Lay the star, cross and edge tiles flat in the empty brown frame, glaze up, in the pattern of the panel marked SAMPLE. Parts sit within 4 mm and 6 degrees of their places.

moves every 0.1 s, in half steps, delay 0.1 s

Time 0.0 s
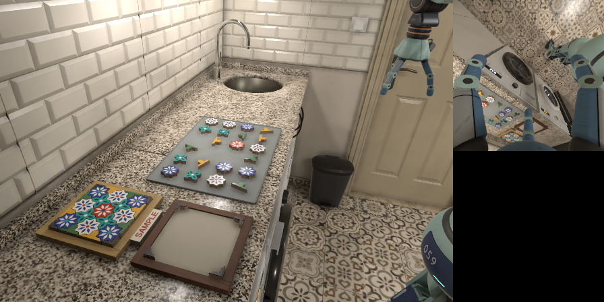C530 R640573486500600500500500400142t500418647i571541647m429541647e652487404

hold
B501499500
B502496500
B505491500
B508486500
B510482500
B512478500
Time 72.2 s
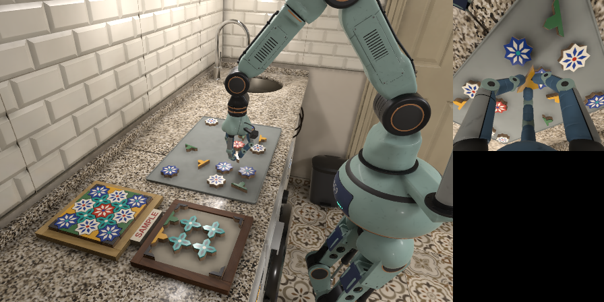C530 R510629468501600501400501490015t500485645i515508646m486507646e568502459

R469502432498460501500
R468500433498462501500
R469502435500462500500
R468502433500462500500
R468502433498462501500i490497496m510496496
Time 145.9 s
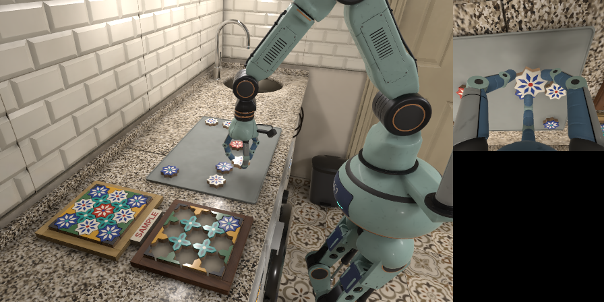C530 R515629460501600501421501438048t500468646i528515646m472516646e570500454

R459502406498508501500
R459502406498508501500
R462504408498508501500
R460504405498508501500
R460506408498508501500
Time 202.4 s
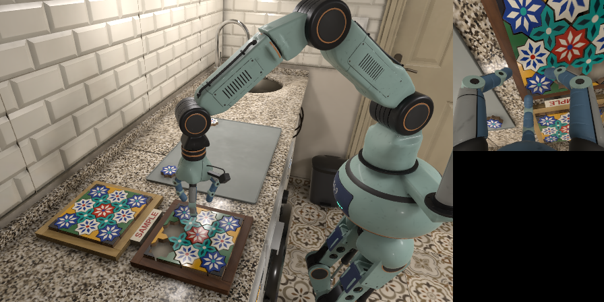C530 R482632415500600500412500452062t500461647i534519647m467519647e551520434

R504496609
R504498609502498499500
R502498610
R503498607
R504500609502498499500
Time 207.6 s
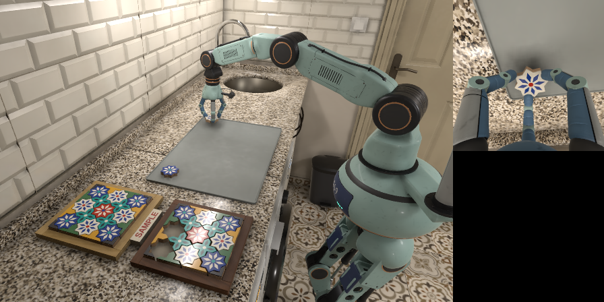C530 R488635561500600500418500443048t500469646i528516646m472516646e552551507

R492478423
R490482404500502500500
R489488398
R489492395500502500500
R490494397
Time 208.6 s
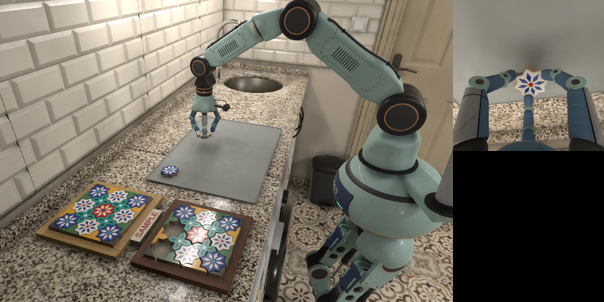C530 R482629510500600501416500446048t500469646i528516646m472516646e551524480

R490498397500502500500
R490498397
R490498397499502498500
R489500395
R489500398498502501500
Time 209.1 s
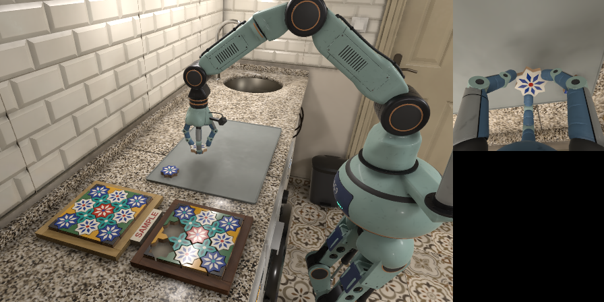C530 R480629481500600501415501448048t500469646i528516646m472516646e551520466

R489500395498502501500
R490500397500502500500
R489502395500502500500
R490502397498502501500
R490502397
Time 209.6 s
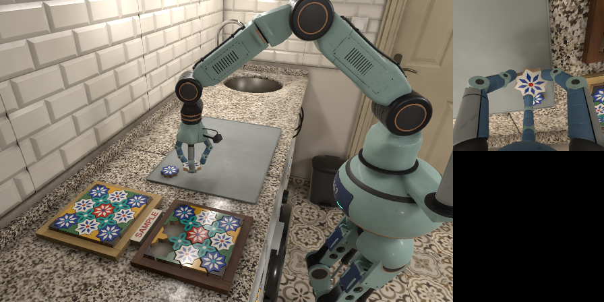C530 R477629453500600501414501449048t500469646i528516646m472516646e549519453

R490502397500502500500
R490502397
R490504397498502501500
R491504398498502501500
R491506398
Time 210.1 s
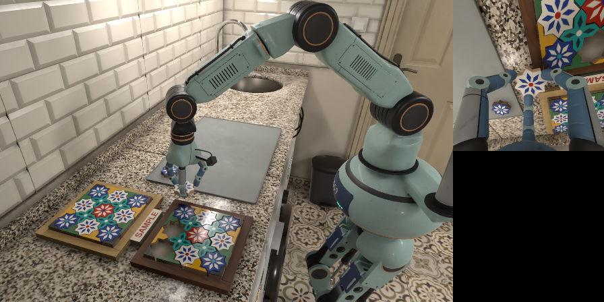C530 R474630425500600501413500451048t500469646i528516646m472516646e547523439

R490506397498502501500
R493508405
R492508415500502500500
R493508437
R495510456
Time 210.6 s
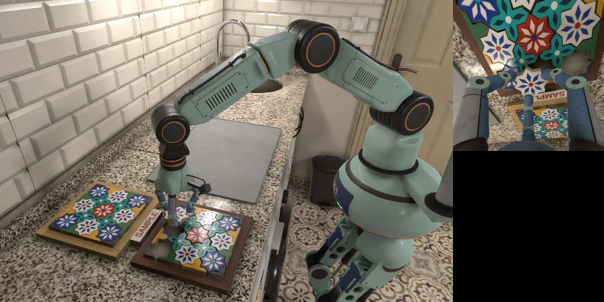C530 R471632400500600501412501452048t500469646i528516646m472516646e545532426

R498510478498502501500
R499508494
hold
hold
hold
hold
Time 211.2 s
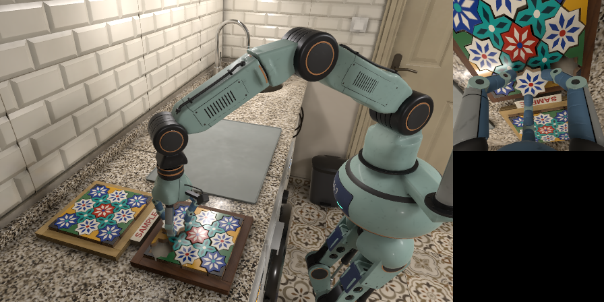C530 R471634396500600501412500453048t500469646i528516646m472516646e544535423

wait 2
R501504502
R501506502
R500506500
R500504500
R500506500
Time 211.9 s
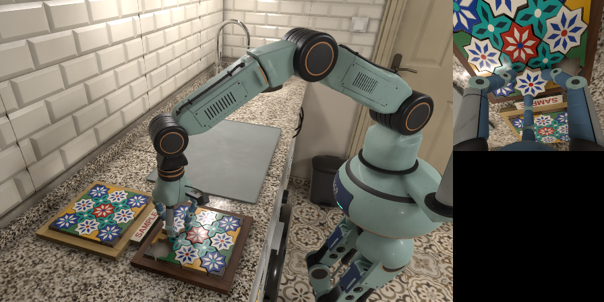C530 R471635396500600501412500453048t500469646i528516646m472516646e544535423

hold
hold
hold
R500500500t500505499i494497499m505496499
Rt500501500i499500500m501500500
Rt500498500i502501500m498501500
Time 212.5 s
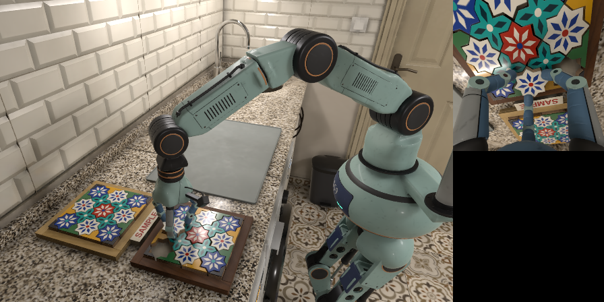C530 R471636396500600501412500453049t500468647i528516647m472516647e544536423

Rt500497500i503501500m497502500
hold
Rt500498500
hold
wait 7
R500494500t500497500i503502500m497501500
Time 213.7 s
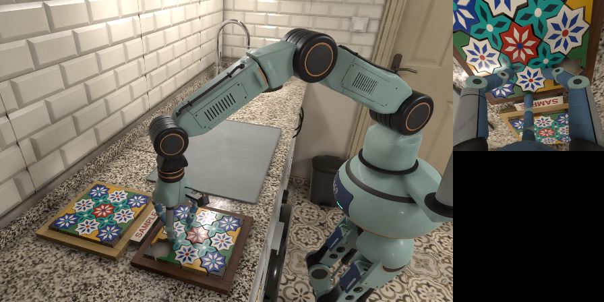C530 R471636396500600501412500453056t500464647i531518647m469518647e544536423

R498486504
R494486525500502500500t500497500
R489490553500504500500
R485490581500506500500
R480486600500508500500
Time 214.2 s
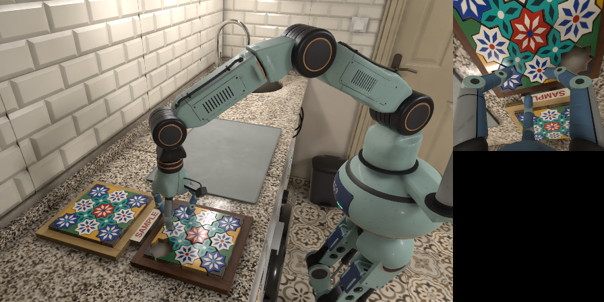C530 R469633403500600501411500455062t500461647i534519647m466519647e544534426

R478490608499508498500
R476494609500508500500
R478498608500508500500
R479500610502508499500
R479504610502508499500
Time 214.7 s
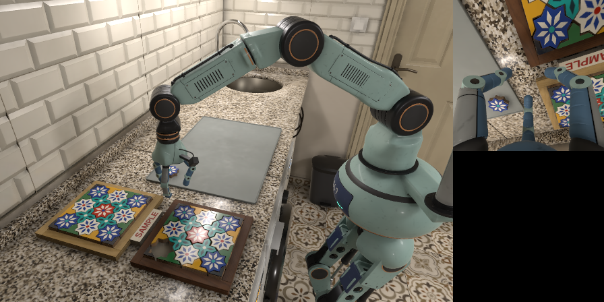C530 R463631433500600500407500462062t500461647i534519647m466519647e542532440

R479508610500510500500
R478512601501510502500
R482512587501508502500
R487512565502506499500
R490510546502504499500
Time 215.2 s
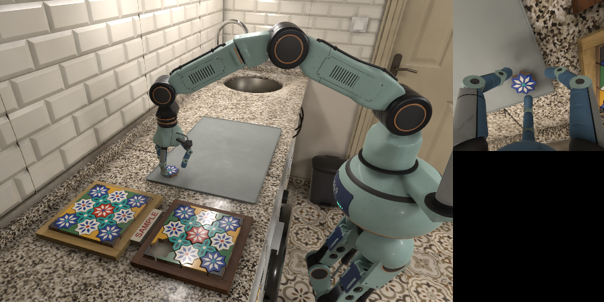C530 R458634460500600500405500470062t500461647i534519647m466519647e538537454

R494510522
R500508507
hold
hold
hold
hold
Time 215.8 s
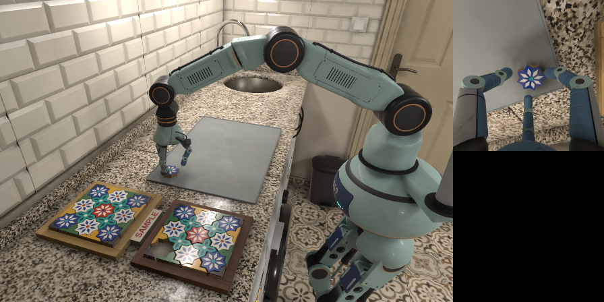C530 R457635464501600501404501471062t500461647i534519647m466519647e537540457

hold
R500508500500502500500
R498518501
R498524501
R499522498
R499514498
R500504500
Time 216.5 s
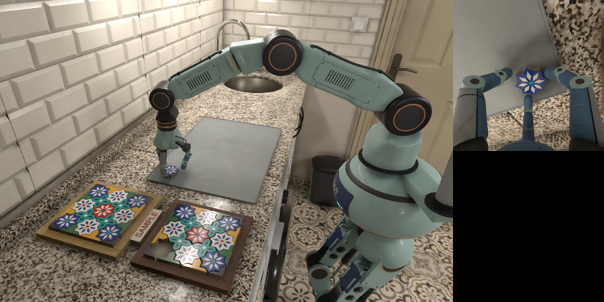C530 R457640464501600501404501472062t500461647i534519647m466519647e536543457

hold
hold
Rt500506500i494497500m506497500
Rt500512500i489494500m511494500
Rt500513500i489494500m511494500
Rt500503499i498499499m502499499
